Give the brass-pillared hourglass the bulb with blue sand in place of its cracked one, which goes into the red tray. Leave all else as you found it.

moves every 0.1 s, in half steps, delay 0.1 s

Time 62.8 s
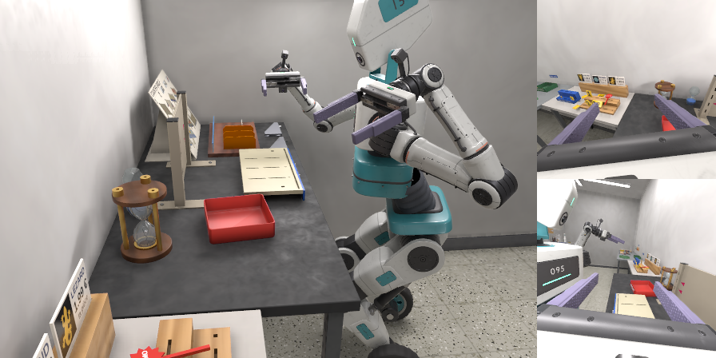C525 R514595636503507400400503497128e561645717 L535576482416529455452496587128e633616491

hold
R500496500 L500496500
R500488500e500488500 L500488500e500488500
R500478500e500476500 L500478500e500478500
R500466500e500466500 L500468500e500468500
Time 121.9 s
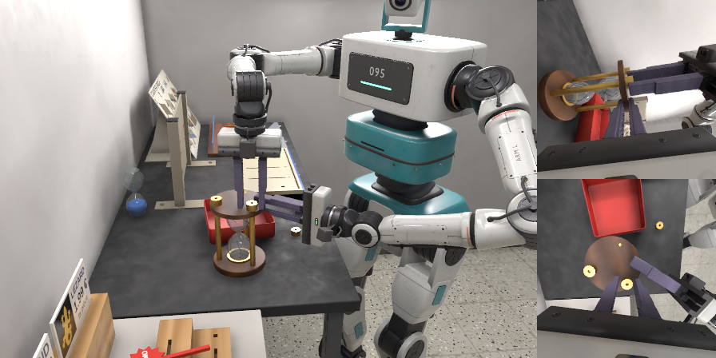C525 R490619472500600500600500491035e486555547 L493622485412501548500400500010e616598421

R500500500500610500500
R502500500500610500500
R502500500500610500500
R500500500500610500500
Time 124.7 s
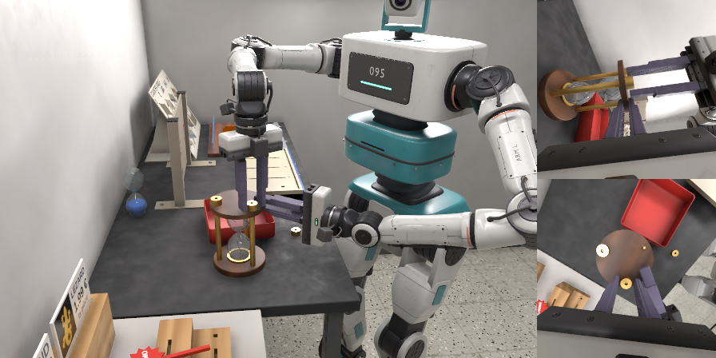C525 R491619472500600500590500544035e486549547 L493622485412500548500400500010e616597421

hold
R500500500502500500465
hold
hold
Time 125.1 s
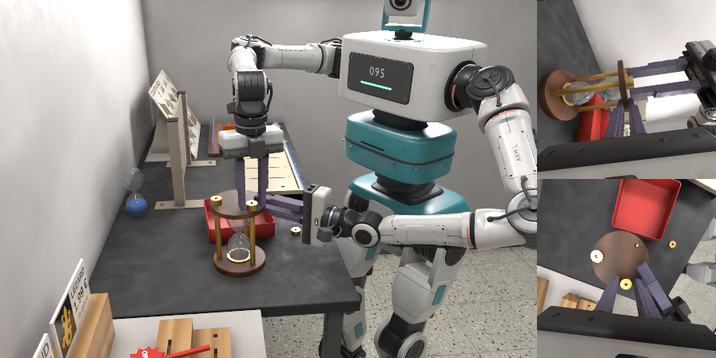C525 R491619472500600500594500534035e486549547 L493622485412500548500400500010e616597421

hold
R502500500
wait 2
R502500500500452500500
R502500500500406500500
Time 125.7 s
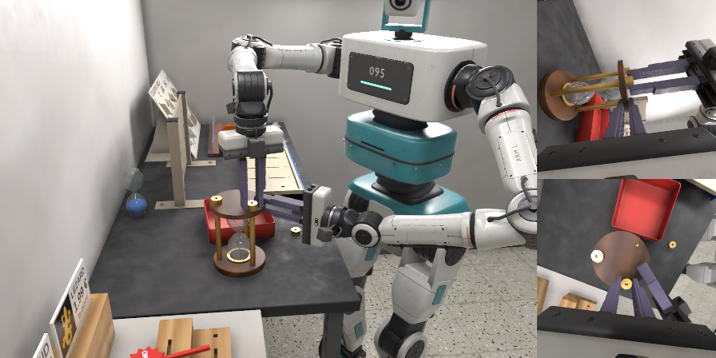C525 R491619472500600500594500534024e486549547 L493622485412500548500400500010e616598421

R502500500500392500500
R502500500500390500500
R502500500500390498500
R502500502500390498500
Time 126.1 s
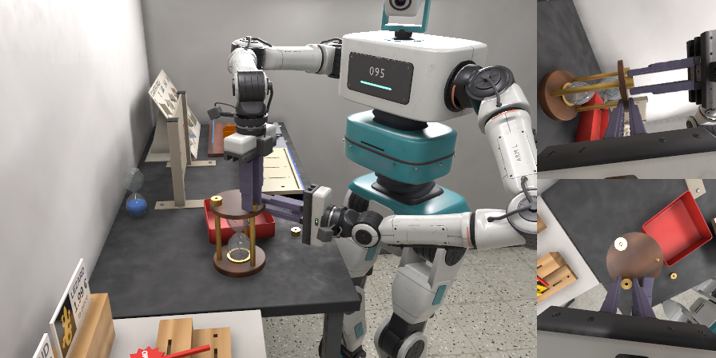C525 R491619472499600500545500589024e486550547 L493622485412500548500400500010e616598421

R502500502500388498500
R502500502500388500500
R502500502500390500500
R502500502500390498500
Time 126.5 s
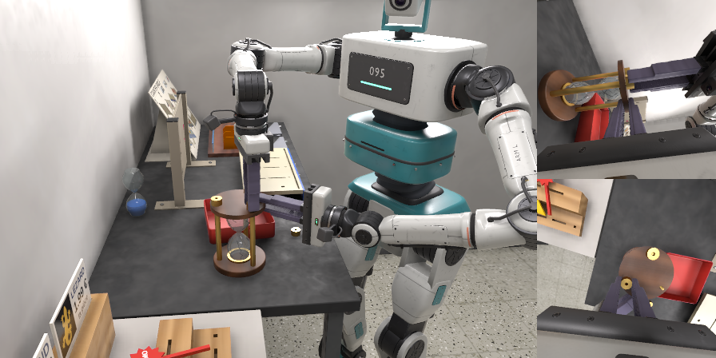C525 R491619472500600500464500593024e486551547 L493622485412500548500400500010e616598421

R502500502500388498500
R502500502500388500500
R502500502500390500500
R500500502500390498500
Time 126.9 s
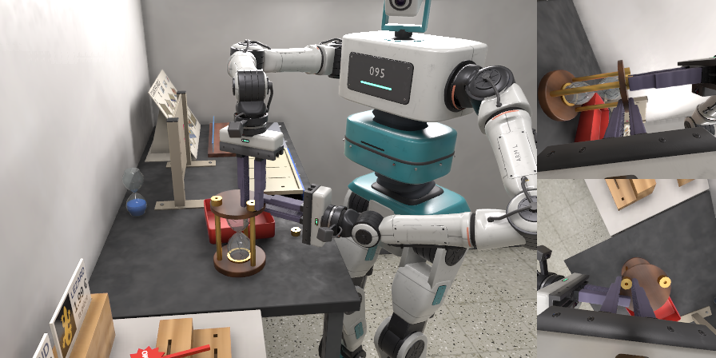C525 R491619472500600500407500536024e486552547 L493622485412500548500400500010e616598421

R500500502502388500500
R500500502500388500500
R500500502500390500500
R500500502502392500500
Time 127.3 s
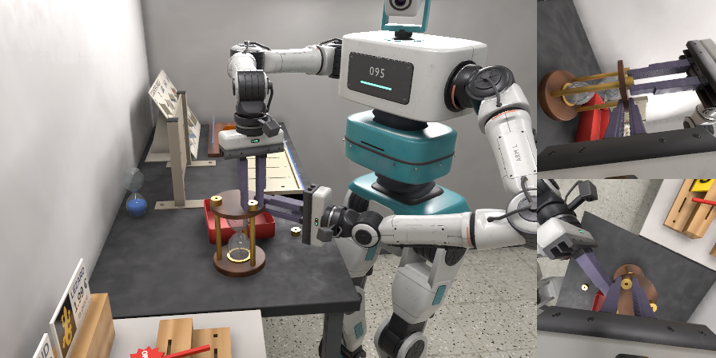C525 R491619472500600500411500454024e486553547 L493622485412500548500400500010e616598421

R500500500502390500500
R500500500500390500500
R500500502500390500500
R500500500500390500500
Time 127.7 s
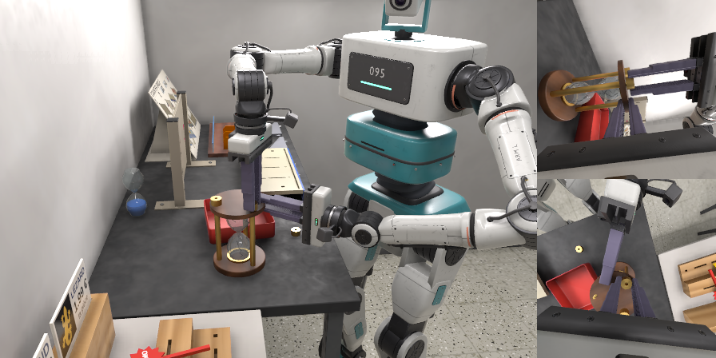C525 R491619472500600500474500404024e486554547 L493622485412500548500400500010e616597421

R500500500500390500500
R500500500500390500500
R500500500500390500500
R500500500500390500500
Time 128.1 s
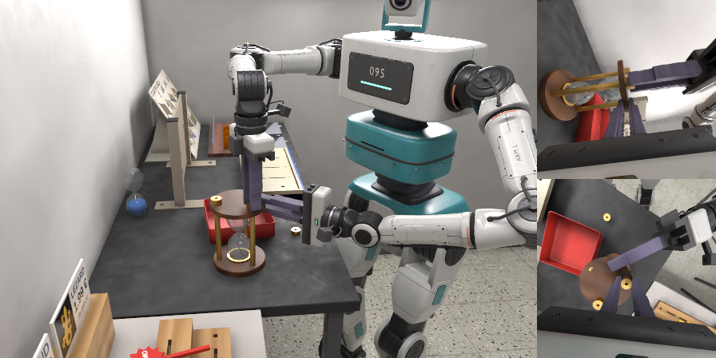C525 R491619472500600500554500416024e485554547 L493622485412500548500400500010e616597421

R500500500500390500500
R500500500500398500511
R500500498500438500500
R500500498500478500500
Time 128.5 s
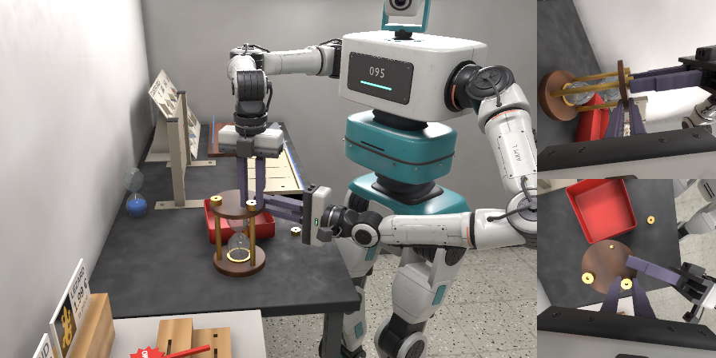C525 R491619472500600500598500481024e485555547 L493622485412500548500400500010e616597421

hold
L500498500500500502500
hold
hold
R500500502500548500500
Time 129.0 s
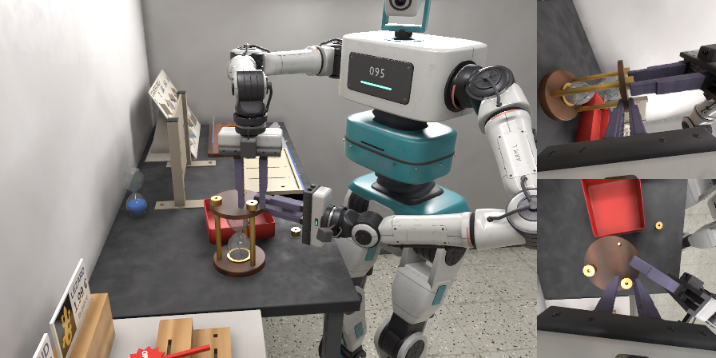C525 R491619472500600500600500491035e486555547 L493622485412500548500400500010e616597421

R500500502500594500500
R500500500500608500500
R502500500500608500500
R502500500500610500500
